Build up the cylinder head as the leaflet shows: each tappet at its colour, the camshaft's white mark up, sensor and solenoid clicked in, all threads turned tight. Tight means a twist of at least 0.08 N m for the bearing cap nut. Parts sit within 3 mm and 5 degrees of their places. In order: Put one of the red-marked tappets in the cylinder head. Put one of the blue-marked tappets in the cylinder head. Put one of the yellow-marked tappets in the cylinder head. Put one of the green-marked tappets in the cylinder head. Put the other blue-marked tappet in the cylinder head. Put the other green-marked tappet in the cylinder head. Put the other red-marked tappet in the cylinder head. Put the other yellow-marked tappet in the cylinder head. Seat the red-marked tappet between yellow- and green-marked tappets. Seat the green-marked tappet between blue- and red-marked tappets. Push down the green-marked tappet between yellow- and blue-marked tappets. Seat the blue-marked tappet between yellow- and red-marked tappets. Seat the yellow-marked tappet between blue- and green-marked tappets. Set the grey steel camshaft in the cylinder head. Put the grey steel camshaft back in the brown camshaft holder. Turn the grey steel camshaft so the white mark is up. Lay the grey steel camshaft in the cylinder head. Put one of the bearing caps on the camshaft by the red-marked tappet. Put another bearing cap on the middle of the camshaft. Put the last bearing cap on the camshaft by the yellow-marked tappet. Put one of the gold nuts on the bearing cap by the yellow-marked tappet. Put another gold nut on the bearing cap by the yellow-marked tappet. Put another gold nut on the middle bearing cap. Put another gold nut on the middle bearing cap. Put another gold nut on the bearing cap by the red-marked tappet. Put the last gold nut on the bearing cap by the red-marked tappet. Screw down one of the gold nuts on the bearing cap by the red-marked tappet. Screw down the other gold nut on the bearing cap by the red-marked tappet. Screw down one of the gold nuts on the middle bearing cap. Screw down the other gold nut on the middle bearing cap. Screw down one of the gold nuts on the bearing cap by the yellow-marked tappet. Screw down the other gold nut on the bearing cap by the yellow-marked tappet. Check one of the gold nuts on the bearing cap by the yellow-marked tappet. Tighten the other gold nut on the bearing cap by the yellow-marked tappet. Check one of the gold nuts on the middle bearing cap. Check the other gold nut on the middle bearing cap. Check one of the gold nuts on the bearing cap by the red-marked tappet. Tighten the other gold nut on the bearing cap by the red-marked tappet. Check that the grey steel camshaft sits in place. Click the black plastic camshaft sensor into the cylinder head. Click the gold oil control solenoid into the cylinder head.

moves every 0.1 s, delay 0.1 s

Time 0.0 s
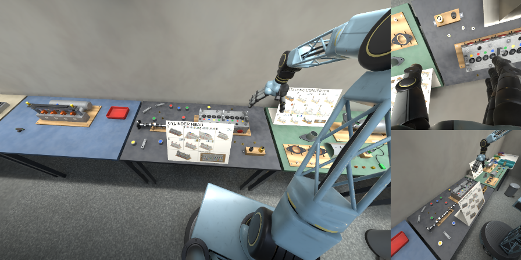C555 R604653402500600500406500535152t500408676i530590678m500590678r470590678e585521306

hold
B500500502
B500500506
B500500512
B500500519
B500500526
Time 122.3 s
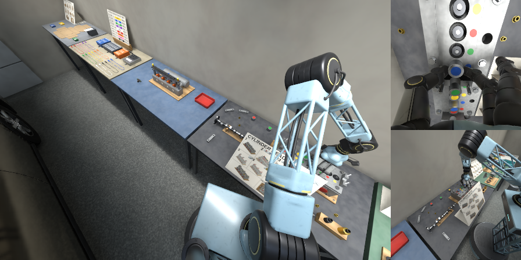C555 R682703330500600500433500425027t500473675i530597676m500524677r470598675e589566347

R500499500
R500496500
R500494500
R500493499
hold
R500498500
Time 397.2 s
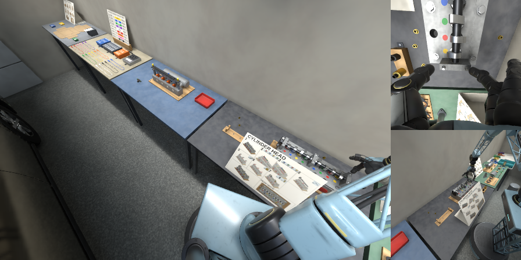C555 R710689306500600500567500574079t500437677i530616665m500540677r470615665e634536282

R500489500t500502499r500508494
R500494500r500504497
hold
hold
hold
Rt500495502m500505502
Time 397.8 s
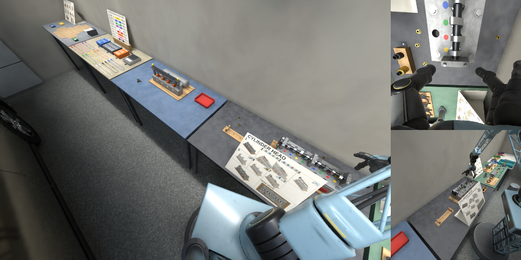C555 R710685306500600500567500574094t500440676i530624657m500558678r470625657e632533281

Rt500485503m500512502
Rt500476502m500525501
Rt500473499m500526499
Rt500484498
Rm500508499
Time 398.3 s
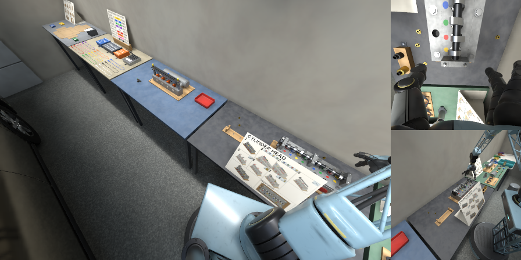C555 R710685306500600500567500574149t500414678i530624657m500586679r470625657e632533281

Rt500494498
Rt500495499m500501500
R500499500t500500499m500498500
R501493503500499500500t500506500m500495500
R503488508500496500500t500509500m500492500
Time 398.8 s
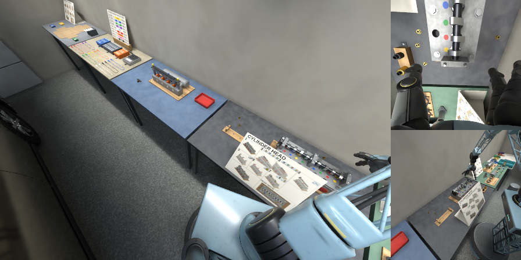C555 R710685306500600500567500574152t500409677i530624657m500589679r470625657e632533281

R505490516500489500500t500510499m500491499
R508496523500482500500t500510499m500490499
R509501525500479500500t500508499m500490499
R508503523500479500500t500507500m500490500
R507504521500479500500t500506500m500490500
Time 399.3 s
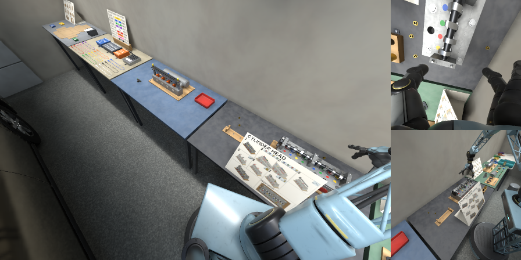C555 R713682316499600500544500590126t500424676i530624657m500573678r470625657e633535282

R507505520500478499500t500506500m500489500
R507505519500478499500t500507500m500489500
R506505517500479500500t500508499m500489500
R507505517500479500500t500508499m500489500
R507505518501479500500t500508500m500489500
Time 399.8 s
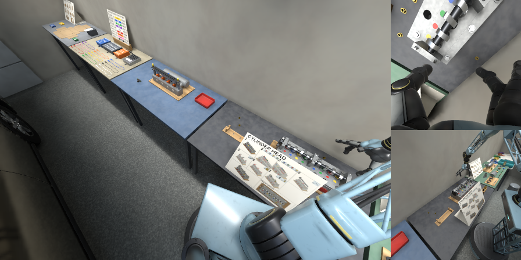C555 R717685326500600499504501600100t500433676i530624657m500556678r470625657e639541283

R506506518501479500500t500508500m500489495
R506506517500479499500t500509500m500488490
R506508518500479499500t500510500m500489486
R507510519500479500500t500509500m500490487
R507513519500479500500t500509497m500491492
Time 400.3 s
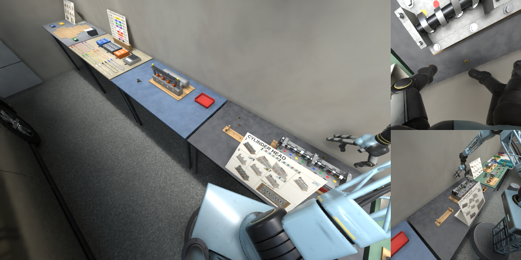C555 R721688336500600500464500593068t500445676i530624657m500537665r470625657e644547284

R507517520501479500500t500510492m500490497
R507521520501480500500t500511487m500494499
R507525520500483499500t500511485m500495500
R506529518500486499500t500510489m500496500
R504531515500490500500t500509494
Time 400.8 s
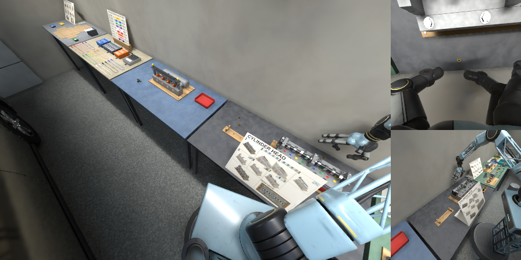C555 R724700347500600500433500574040t500463661i530624657m500526660r470625657e652559288

R504533510501493500500t500507499
R503534507501496499500t500506501
R502532505500497499500t500505501
R500528503t500503500i500499501m500498499r500499501
R501521501t500504498i500495504m500494497r500495505
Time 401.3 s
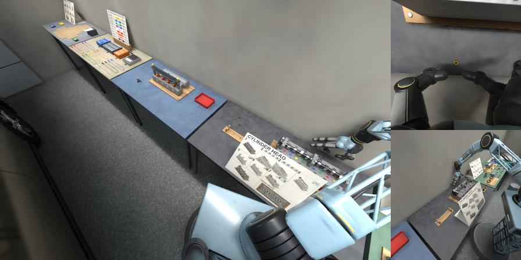C555 R726717351499600499425500566028t500472658i530624657m500524660r470625657e658574293

R500515500t500501500i500501500m500501500r500499500
Rm500502501r500501499
R499502500t500500501
hold
hold
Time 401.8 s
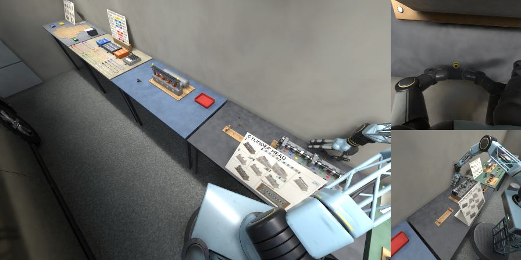C555 R726722352500600500425500566026t500474658i530624657m500523660r470625657e659578294

R500500500
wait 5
R499507501500505500500
R499515502500509500500
R499519502500507500500
R500517501
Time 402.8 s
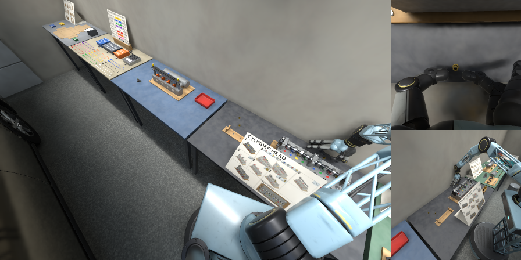C555 R726727352500600500431500572026t500474658i530625657m500523660r470625657e659581295

R500513500
R500509500
R500506500
R500504499
R500502500
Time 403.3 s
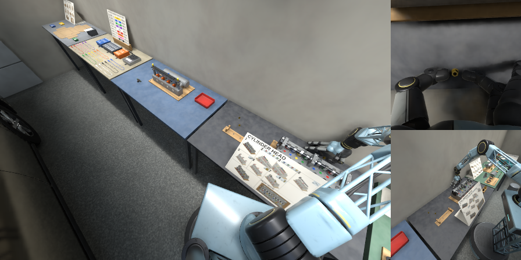C555 R726733352500600500432500573026t500474658i530625657m500523660r470625657e660585297

R500501500
Rt500504500m500497500
Rt500506500m500495500
hold
Rt500504500m500495500
Rt500503500m500495500
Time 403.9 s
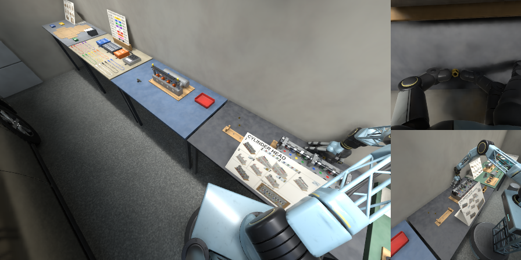C555 R726733352500600500432500573016t500479658i530625657m500519660r470625657e660586297

Rt500503500m500495500
Rt500503500m500495500
Rt500499500m500499500
Rt500501499i500498502m500497498r500498502
Rt500503497i500493506m500494496r500493506
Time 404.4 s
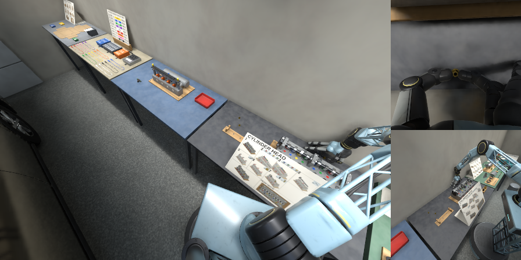C555 R726733352500600500432500573010t500481658i530625657m500514660r470625657e660586297

Rt500504497m500493496r500493506
Rt500504498i500492506r500492506
Rt500505499i500492506m500492497r500492506
Ri500492506r500492506
Rt500505498i500492506r500492506
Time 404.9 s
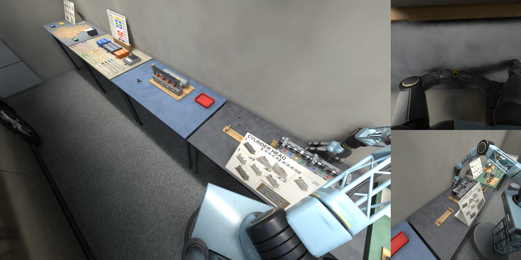C555 R726733352499600500432499573009t500482657i530618663m500514660r470618663e661586296

hold
Ri500492505m500491496r500492505
R500498499
R500491498i500492505r500492505
R499481494499502499500i500492505m500491495r500492505
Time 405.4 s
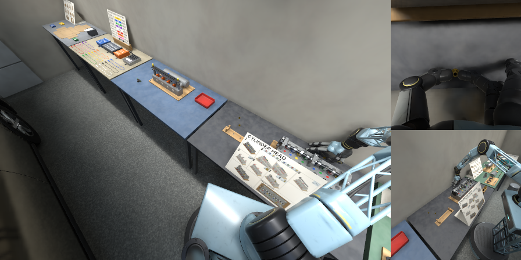C555 R726732352499600501432499573009t500482658i530611667m500514660r470611667e661585295

R497470491499504499500i500492505r500492505
R495461483499509499500i500492505r500492505
R492457474500515500500i500492504r500492504
R491455466500521500500i500492504r500493503
R489456461500526501500
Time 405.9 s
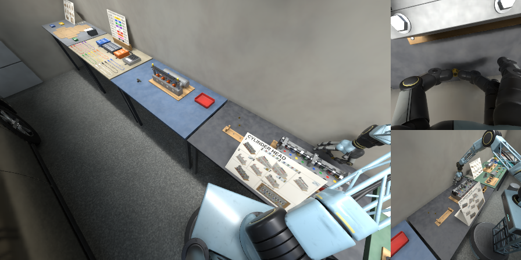C555 R723713342500600501445500584009t500482658i530599674m500514660r470599674e656569291

R489459460500530501500r500497502
R489461459499531501500
R489465461499529501500
R490470465500525501500
R491479469500520501500
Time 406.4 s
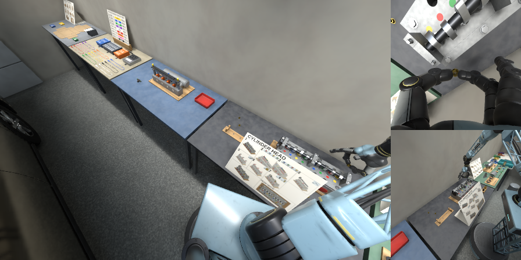C555 R718692322501600501496499600009t500482658i530595676m500514660r470595677e644545282

R493489472499515501500
R495499480499510501500
R497507489
R499509496500501501500
R500505499
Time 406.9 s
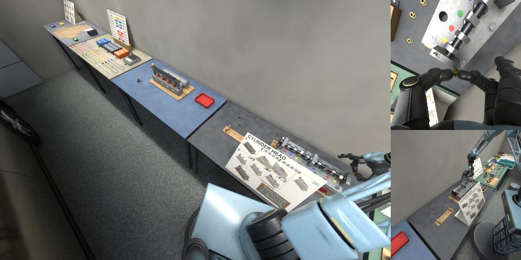C555 R715690311500600500516500599009t500482658i530595676m500514660r470595677e639538277

hold
R499500500499500500500
hold
hold
hold
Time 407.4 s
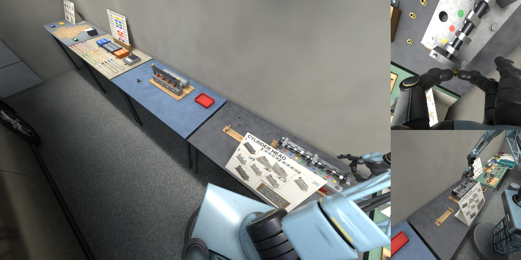C555 R715691311500600500516500599009t500482658i530595676m500514660r470595677e640539278

hold
hold
R500501500500507500500
R500502500501514500500
R500503501500516500500
R500503501500515500500
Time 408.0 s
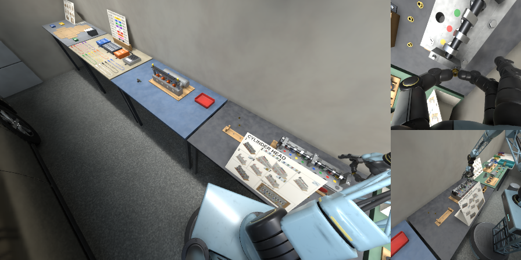C555 R715691311500600500527500596009t500482658i530595676m500514660r470595677e640539279

R500502501500509500500
R500502499
R500503500
R499505500
R499504500
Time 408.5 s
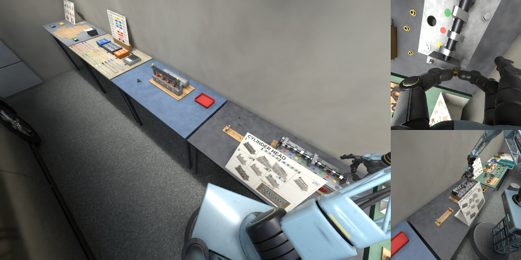C555 R715693311500600500540500592009t500482658i530595676m500514660r470595677e639541281

R500503500500502500500
R500502500500510500500
R500501500500518500500
R500500500500522500500
R500501500500523500500
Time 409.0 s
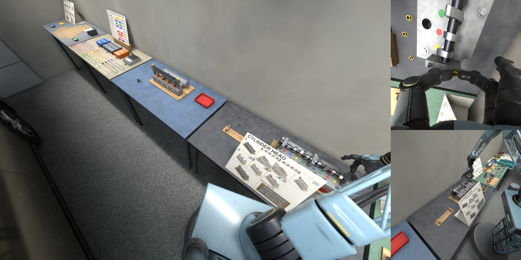C555 R715694311500600500553500585009t500482658i530595676m500514660r470595677e639541283

R500500500500523500500
R500500500500523500500
R500500500500523500500
R500500500500522500500
R500500500500522500500
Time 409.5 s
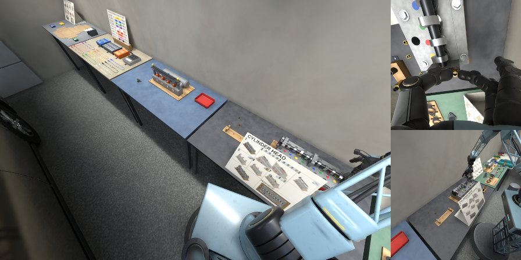C555 R715694311500600500584500554009t500482658i530595676m500513660r470595677e637542289

R500500500500521500500
R500500500500513500500
hold
hold
R500500500499500500500t500504498m500493496
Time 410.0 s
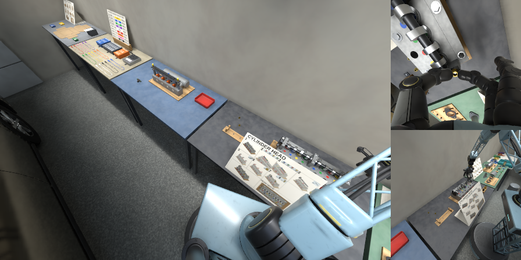C555 R715695310500600501596500528009t500482658i530595676m500513660r470595677e636543292

Rt500501500m500498499
Rt500499500m500501500
hold
Rt500499500m500501500
Rt500499500m500501500
Rt500496500m500503500
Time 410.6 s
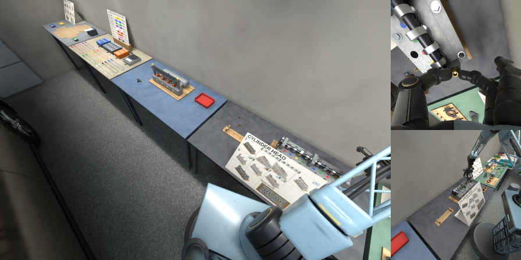C555 R715695310500600500596500528012t500480658i530595676m500515660r470595677e635543293

Rt500492501i500510495m500507500r500510495
Rt500494500i500518490r500517491
Rt500498500i500522486r500517490
Ri500516489m500502500r500513491
Ri500512491r500509493
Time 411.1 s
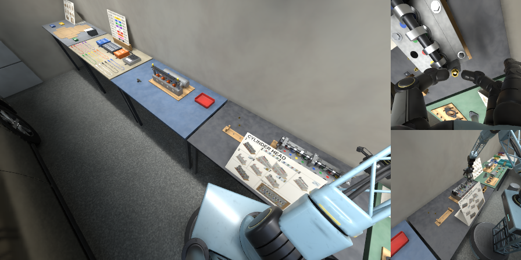C555 R715695310500600500596500528024t500474658i530614665m500522660r470612668e635543293

Ri500507494r500510492
Ri500504496r500508493
Ri500502498
Rr500503497
Ri500501499
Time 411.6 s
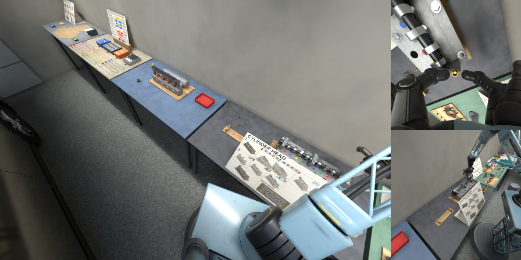C555 R715695310500600500596500528024t500475658i530624657m500522660r470623658e635543293

R500499500
R499492499
R498485497500501500500t500499500m500501500
R495482487501504500500
R491486476500508500500
R487501464500513500500e494489492
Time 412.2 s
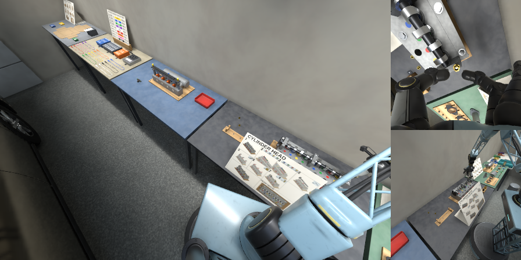C555 R714689308500600500597500526025t500475658i530624657m500523660r470625657e633539290

R483519457500518500500
R483531454500521500500
R484535454500521500500
R484537457500520500500
R485536460500519500500
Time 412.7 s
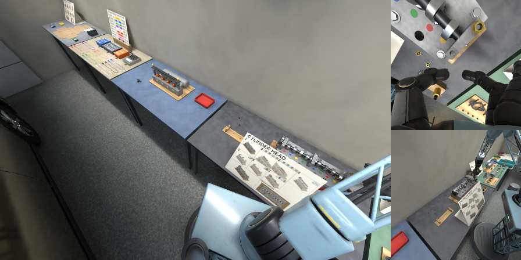C555 R706700286500600500600500493026t500474658i530624657m500523660r470625657e635538285

R486533463500516500500
R488529467500513500500
R490525475500509500500
R493522482500505500500
R496518489499502500500
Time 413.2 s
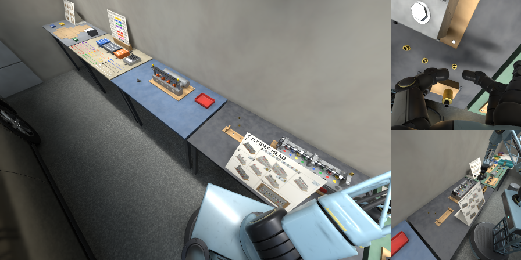C555 R699717267500600501594500466026t500474658i530624657m500523660r470625657e645545278

R498513494
R499507499500500500500
hold
hold
hold
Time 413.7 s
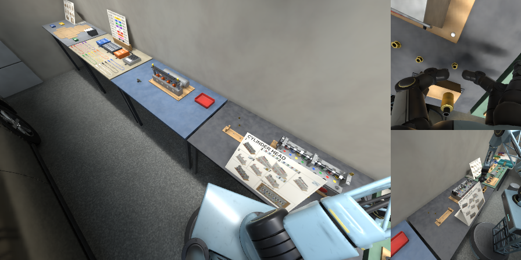C555 R698723264500600500593500464026t500474658i530624657m500523660r470625657e649549275

hold
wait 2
R499505500500494500500
R499510500500487500500
R499512500500485500500
R499511501500486500500
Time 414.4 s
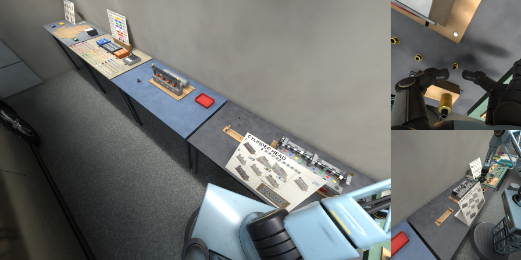C555 R698725264500600500596500473026t500474658i530624657m500523660r470625657e651550274

R499511500500491500500
R499511500
R500510500
R500509500
R499507500
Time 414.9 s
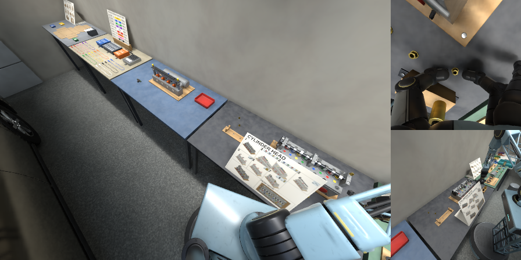C555 R697731264500600500599500486026t500474658i530624657m500523660r470625657e654554271

R499505500
R500502500
hold
Rt500502500m500499500
Rt500505500m500495500
hold
Rt500504500
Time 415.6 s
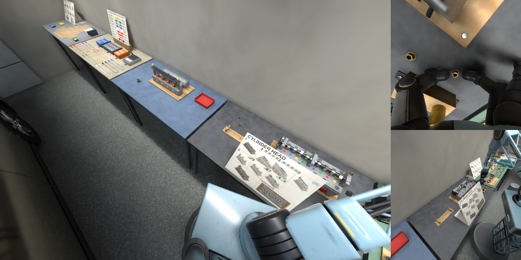C555 R697733264500600500599500486023t500476658i530624657m500522660r470625657e656556271

Rt500503501m500496501
Rm500496501
Rt500503500m500496500
Rt500504500m500495500
Rt500504500m500495500
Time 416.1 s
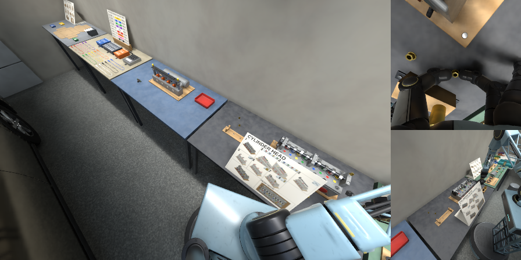C555 R697733264500600500599500486011t500480658i530624657m500515660r470625657e656555271

Rt500500499m500499500
Rt500501498i500497503m500496497r500496504
Rt500503497i500494505m500493495r500493506
Rt500504498i500493506m500492496r500493506
Rt500505498i500492506r500492506
Ri500492506r500492506
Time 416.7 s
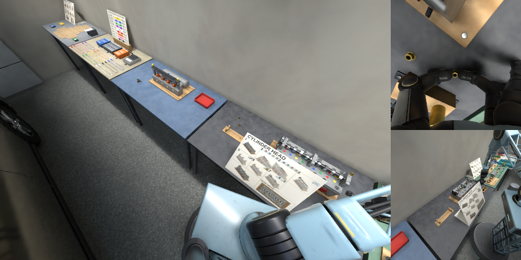C555 R698733264500600500599500486010t500481657i530620660m500514659r470620661e656556271

Ri500492506r500492506
Ri500492506m500492496r500492506
R498500501
R498494502i500492505r500492506
R499487503i500492505r500492505
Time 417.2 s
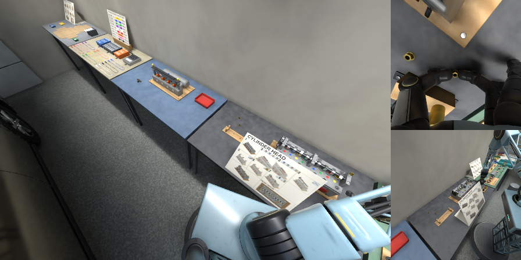C555 R698733264501600500599499486010t500481657i530615665m500514660r470616664e655555271

R501478507500498501500i500492505r500492505
R502471513500496501500i500492505r500492505
R504463521500494501500i500492505r500492505
R506459527500491501500i500491504
R507457532500487500500
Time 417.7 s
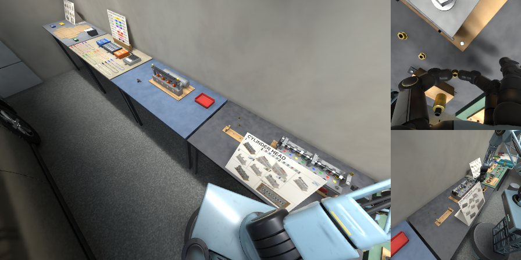C555 R698720270500600500600500492010t500481657i530602673m500514660r470603673e647546275

R507458534500485500500i500495502
R507459534499485500500
R508461533499485501500
R507466530500487501500
R506472527500490500500
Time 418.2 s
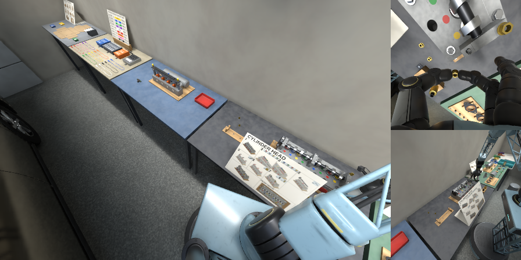C555 R702697287500600500598500518010t500481657i530595676m500514660r470600675e633535282

R505482524500492500500
R504492521500494500500
R503503513
R502508505500499500500
R500507501
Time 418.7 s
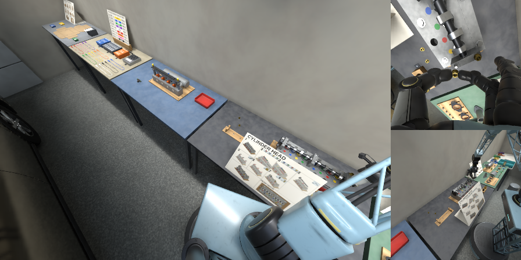C555 R705689299500600500595500531010t500481657i530595676m500514660r470600675e629533285

hold
hold
hold
hold
hold
hold
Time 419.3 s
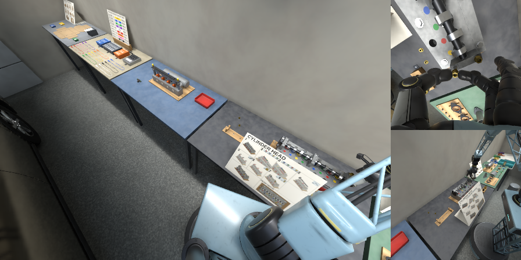C555 R705691300500600500595500531010t500481657i530595676m500514660r470600675e630534286

R500501500500507500500
R501503501500513500500
R500504502500516500500
R500503502500515500500
R500503500500509500500
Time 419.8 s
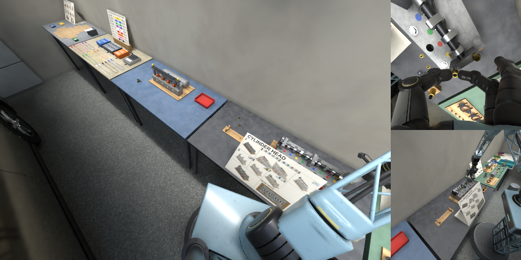C555 R705692300500600500599500513010t500481657i530595676m500514660r470600675e630535288

R500504500
R500504500
R500504501
R500504500
R500503500500502500500
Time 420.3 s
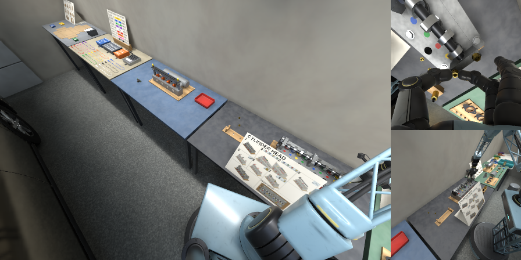C555 R705694300500600500600500508010t500481657i530595676m500514660r470600675e631536290

R500502500501510500500
R500501500501518500500
R500501500500522500500
R500501500499523500500e494505516
R500501500500523500500
